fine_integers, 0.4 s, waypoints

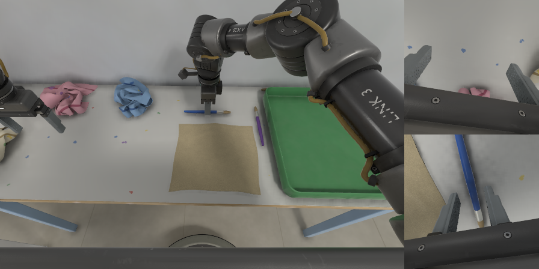R 620 -19 34, 0 0 -100, 100 -2 0, 36. L 445 451 137, 0 0 -100, 0 100 0, 110. Base. Head 0 55. Camera 122 1 567, 57 0 -82, 0 -100 0
61966,-1928,3390,-22423,-21972,-23,3600,44472,45114,13711,12,-31416,7,11000,0,0,0,10,9588

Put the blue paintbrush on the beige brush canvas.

62011,-1890,928,-22398,-22005,-60,3600,44480,45103,13710,18,-31418,-1,11000,0,0,-1,20,9586
